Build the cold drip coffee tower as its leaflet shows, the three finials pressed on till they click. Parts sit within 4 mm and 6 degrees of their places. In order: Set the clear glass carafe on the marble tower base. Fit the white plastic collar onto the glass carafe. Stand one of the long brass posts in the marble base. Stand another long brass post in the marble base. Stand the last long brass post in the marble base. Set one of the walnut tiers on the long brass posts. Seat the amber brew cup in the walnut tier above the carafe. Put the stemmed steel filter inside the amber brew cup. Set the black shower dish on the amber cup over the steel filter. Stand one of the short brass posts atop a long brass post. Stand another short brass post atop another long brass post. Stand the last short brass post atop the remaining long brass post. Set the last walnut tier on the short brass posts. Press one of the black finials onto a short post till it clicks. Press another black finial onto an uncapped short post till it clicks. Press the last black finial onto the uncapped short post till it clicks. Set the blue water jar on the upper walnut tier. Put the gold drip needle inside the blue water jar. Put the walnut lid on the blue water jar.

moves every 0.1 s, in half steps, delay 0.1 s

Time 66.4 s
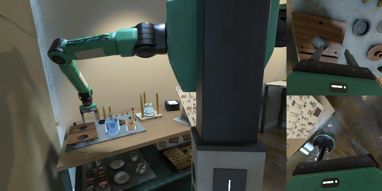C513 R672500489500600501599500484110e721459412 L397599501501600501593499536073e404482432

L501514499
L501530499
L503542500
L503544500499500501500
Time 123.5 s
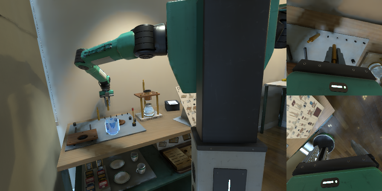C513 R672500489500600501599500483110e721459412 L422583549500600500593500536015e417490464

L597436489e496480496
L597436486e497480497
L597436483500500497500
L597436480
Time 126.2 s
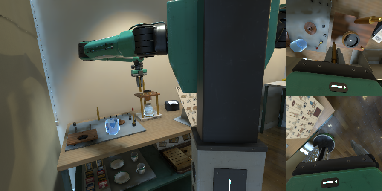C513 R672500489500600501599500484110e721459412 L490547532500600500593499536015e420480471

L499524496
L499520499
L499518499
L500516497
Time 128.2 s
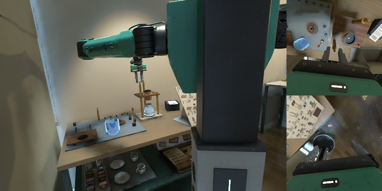C513 R672500489500600501599500483110e721459412 L490536532501600501593499536028e419478469

L464458512e496492493
L451480515e491500487
L446498518e493504490
L450512517e495506491
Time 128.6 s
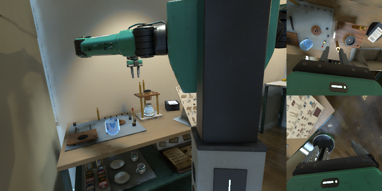C513 R672500489500600501599500484110e721459412 L482529535501600501593499536034e418475467

L454526513499500501500e495508491
L444538514e493512490
L429546517e491514484
L413552518e488512478
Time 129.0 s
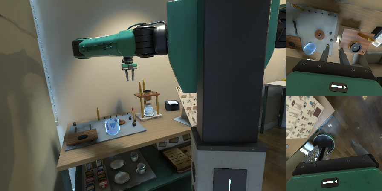C513 R672500489500600501599500483110e721459412 L470535539500600500593500536034e416477464

L406556517
L405556515
L406558514
L406558511
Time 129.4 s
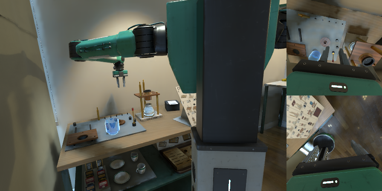C513 R672500489500600501599500484110e721459412 L450548543501600500593499536034e413480459

L405556510
L405556507
L405556504
L405556498e503508509
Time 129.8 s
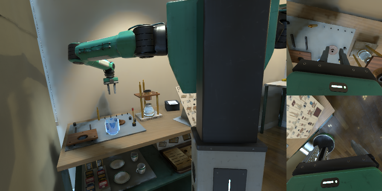C513 R672500489500600501599500483110e721459412 L430560546501600500593499536034e412483457

L407556497
L408552496
L414550493
L427542495
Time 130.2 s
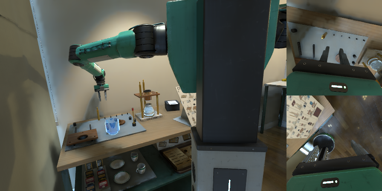C513 R672500489500600501599500484110e721459412 L410573546501600500593499536034e412485457

L442532494
L461520496
L476512495
L489504497
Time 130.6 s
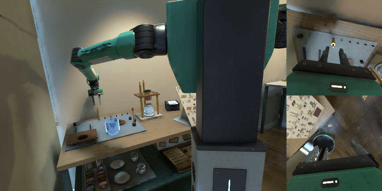C513 R672500489500600501599500484110e721459412 L399580545501600500593499536034e414489460

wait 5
L501496499
hold
hold
hold
L504514499
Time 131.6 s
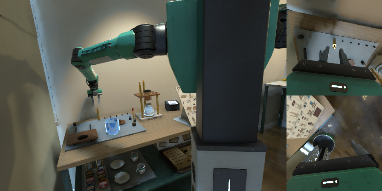C513 R672500489500600501599500484110e721459412 L398580545501600500593499536034e414489460

L504532499499502499500
L504544499
L503548497
L502550496e516522526
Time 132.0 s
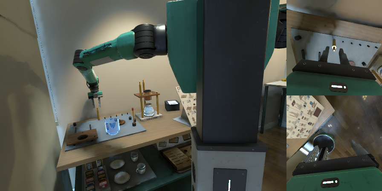C513 R672500489500600501599500483110e721459412 L398586545501600500593499536034e416492463

L500550497
L501548499
L503546497
L501534499
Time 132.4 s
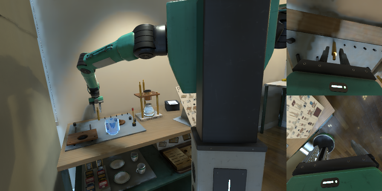C513 R672500489500600501599500484110e721459412 L398598545502600500593499536034e419497467

L501522499
hold
L502500496
hold
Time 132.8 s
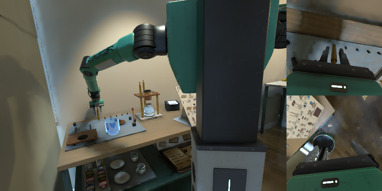C513 R672500489500600501599500484110e721459412 L398604545502600500593499536034e421501468

hold
L501498499500500503466
hold
L501498499500500500500
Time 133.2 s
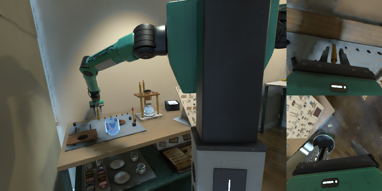C513 R672500489500600501599500483110e721459412 L398604545501600500593499536030e421500468

hold
L501496499
L501494499
L501490499
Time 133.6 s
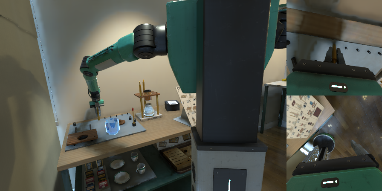C513 R672500489500600501599500483110e721459412 L398604545501600499593499536015e421501469

L501476499
L503462497
L506446497
L514440498
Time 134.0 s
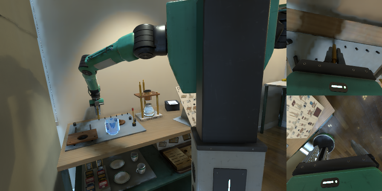C513 R672500489500600501599500484110e721459412 L398600545500600499593500536015e420498467

L531440498
L554444499e486466485
L574446500
L586444499
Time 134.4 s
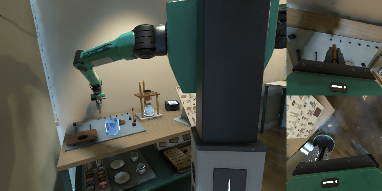C513 R672500489500600501599500483110e721459412 L405588545500600500593500536015e415491462

L595444499
L595442499
L596444500
L595444499
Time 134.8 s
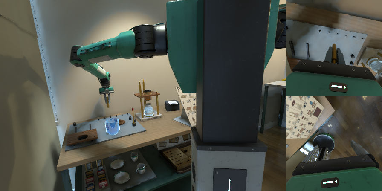C513 R672500489500600501599500483110e721459412 L424576545500600500593500536015e413486459

L596444497e507482516
L596442497
L596442500501500499500
L596444500
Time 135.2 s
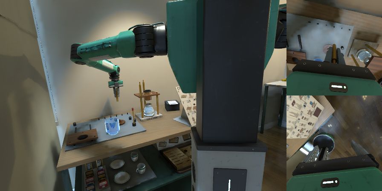C513 R672500489500600501599500484110e721459412 L444564545500600500593500536015e414483460

L595444499
L595442499
Re498498504 L596444497e526482542
L598444499e530478543
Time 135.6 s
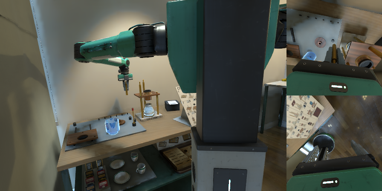C513 R672500489500600501599500484110e721459412 L464552545500600500593500536015e417481466

L598448499
L598452499
L602464498
L603476499
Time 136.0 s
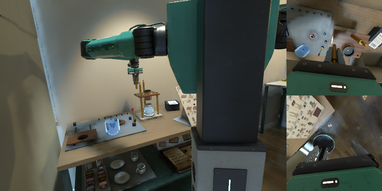C513 R672500489500600501599500484110e721459412 L485542545500600500593500536015e424477475

L598490499e549490553
L589498499
L575504498
L564512498
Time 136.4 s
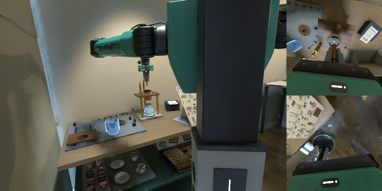C513 R672500489500600501599500484110e721459412 L506539545500600500593500536015e434475486

L558514498
L555514498501500499500
L541512497
L526506498e524496516
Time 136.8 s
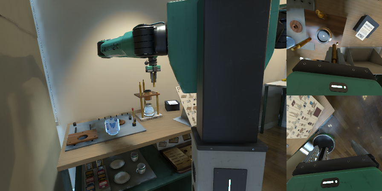C513 R672500489500600501599500484110e721459411 L519542545500600500593500536015e442477493

L511502498e515494510
Le508500506
L499498499
hold
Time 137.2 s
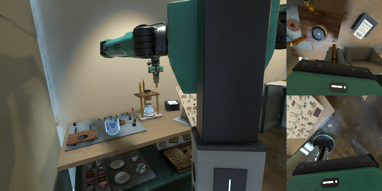C513 R672500489500600501599500484110e721459411 L523543545500600500593500536015e444476495

hold
hold
L497498497
hold
hold
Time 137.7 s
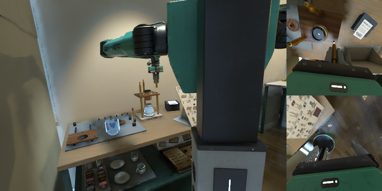C513 R672500489500600501599500483110e721459411 L523543545501600500593499536015e444477495

hold
L497512497
L497526497
L497532497
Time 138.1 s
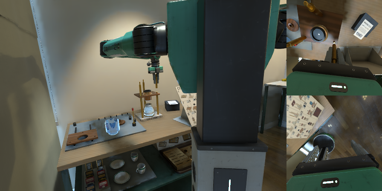C513 R672500489500600501599500484110e721459411 L522545545500600500593499536015e444477494

L499530499
L499526499
L500520497500500500500
L500518497
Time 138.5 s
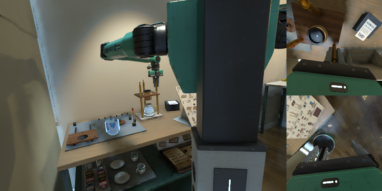C513 R672500489500600501599500484110e721459411 L522551545501600500593499536015e444480495

L500516497
L499512499
L499510499
hold
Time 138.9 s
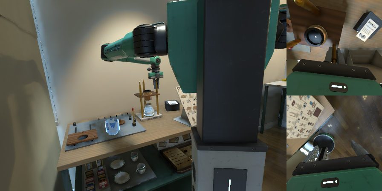C513 R672500489500600501599500484110e721459411 L522555545501600500593500536015e445482495

hold
hold
hold
L497500497500500500513
hold
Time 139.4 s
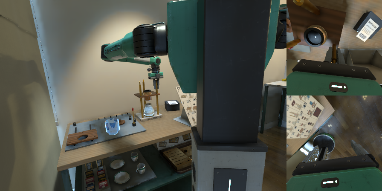C513 R672500489500600501599500483110e721459411 L522555545500600500593500536016e445482495

hold
L500498497
L500488497
L499468499
Re498496504 L499444499e500474500
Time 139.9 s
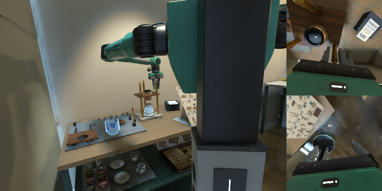C513 R672500489500600501599500484110e721459411 L522555545500600500593500536028e445482495

L499420499e499464499
L499410499e497466497
L497416497e503468500
L487432495499500499540e493472493
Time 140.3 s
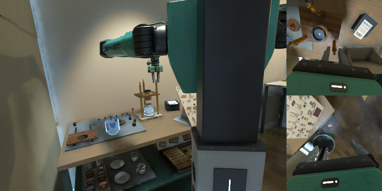C513 R672500489500600501599500484110e721459411 L522540545501600500593499536028e444476494

L470448495499500499540
L449466490500498500540
L430484484500500500520
L414496479500500500500
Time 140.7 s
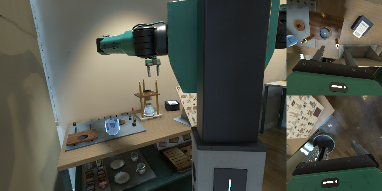C513 R672501489500600501599500484110e721459411 L517529544501600500593499536068e439471490

L400500476
L392500472
L391500468499500501500e440506430
Re500502506 L392502467e446504427
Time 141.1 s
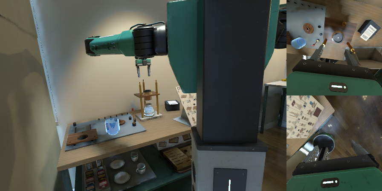C513 R672500489500600501599500484110e721459411 L496528540501600500593499536073e426473477

L395506464
L397516460
L401526459
L405540457
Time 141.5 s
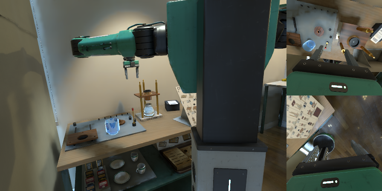C513 R672500489500600501599500483110e721459412 L474530532501600500593499536073e414476460

L411548455
L414554452
L417554452
L418554451
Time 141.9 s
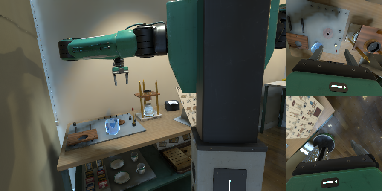C513 R672500489500600501599500483110e721459412 L454540523501600500593499536073e406480443

L420554446
L421556442
L423556441
Re500502503 L424554440e494508435
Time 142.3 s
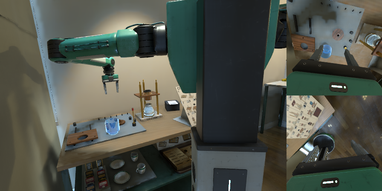C513 R672500489500600501599500483110e721459412 L437553513501600500593499536073e403481427

L426554438
L427554437
L429554433
L430554431
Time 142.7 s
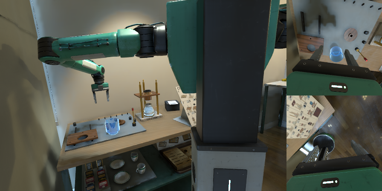C513 R672500489500600501599500483110e721460412 L421565500501600500593499536073e402482413

L432554430e503496453
Re500502503 L436554429e504500455
L437552427e507500458
L437552424e504496463
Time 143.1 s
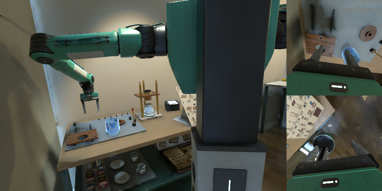C513 R672500489500600501599500484110e721460412 L406577486501600500593499536073e402481402

L439552420e504496466
L443550422e504500469
L449548425e504502472
L454542433e502504479
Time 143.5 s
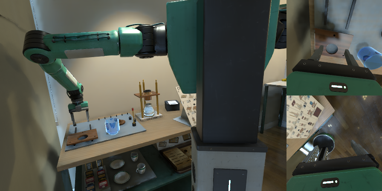C513 R672500489500600501599500483110e721460412 L393589470501600500593499536073e404480394

Re500500503 L461534444e503504486
L472526458e503504489
Re499490499 L481516471
L491508481
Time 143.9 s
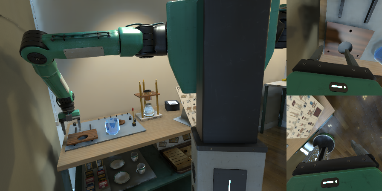C513 R672500489500600501599500484110e721460412 L384597458501600500593499536073e404481390

hold
hold
hold
hold
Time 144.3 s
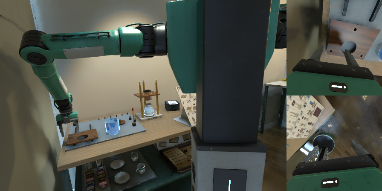C513 R672500489500600501599500484110e721459412 L383598456501600500593499537073e405481390

hold
L501498499
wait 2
L503516500
L503534500
L501546501
L501546501
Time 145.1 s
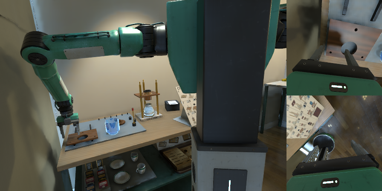C513 R672500489500600501599500483110e721459412 L383602456501600500593499537073e404482393

L503538500e493502545
L501526499e494494544
L502512496
hold
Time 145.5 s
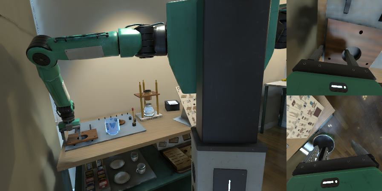C513 R672500489500600501599500484110e721459412 L383611457501600500593499537073e402483402

hold
L501498499500500500460
L501498499500500500460
L500498500500500500460
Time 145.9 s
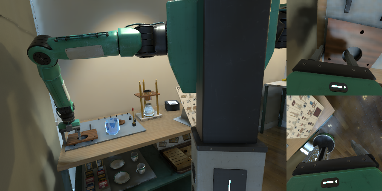C513 R672500489500600501599500484110e721459412 L383611456501600500593499537061e402483403

L500498500501500501490
L501498499501500501490
L501496499500500500490
L501490499e498490504
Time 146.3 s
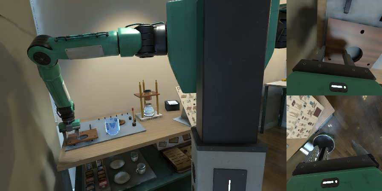C513 R672500489500600501599500483110e721459412 L383611457501600500593499537057e402483403

L501474499e499482496
L503456503
L508430514
L515414527
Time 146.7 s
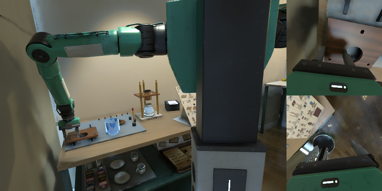C513 R671500489500600501599500484110e721459412 L383607457501600500593500537057e403480401

L521406540
L525408553e503490483
L533416565e502496496
L540426575e497504517
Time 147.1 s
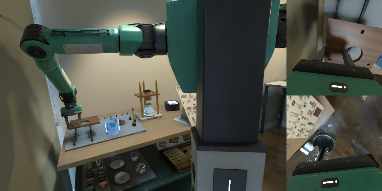C513 R672500489500600501599500483110e721459412 L387588465500600500593500536057e404475394

L547436579
L551438581
L554442575
L557438575
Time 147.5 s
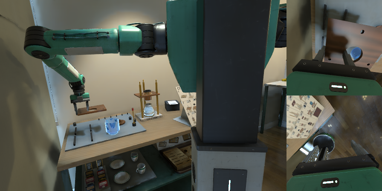C513 R672500489500600501599500484110e721459412 L397574482500600500593500536057e403476399

L558438574e496516545
L561438571
L564438569
L567438566
